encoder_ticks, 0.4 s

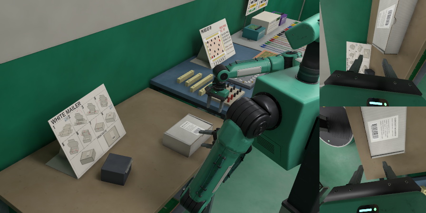R joints 78 34 -95 100 78 -81 -42, 568 -128 189, 0 -1 -100, 94 34 0, 59. L joints 8 18 -71 119 -58 -98 -12, 421 72 153, 89 31 -34, -32 -11 -94, 60. Torso joints 773. Base. Camera -537 1095 1152, 67 -52 -52, -57 -82 9
2941,2431,969,3185,2935,1128,1568,59,2140,2255,1246,3404,1391,933,1911,60,773,0,0,2048

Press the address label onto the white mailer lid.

2949,2486,978,3210,2947,1119,1536,59,2140,2255,1246,3404,1392,933,1911,60,773,0,0,2048
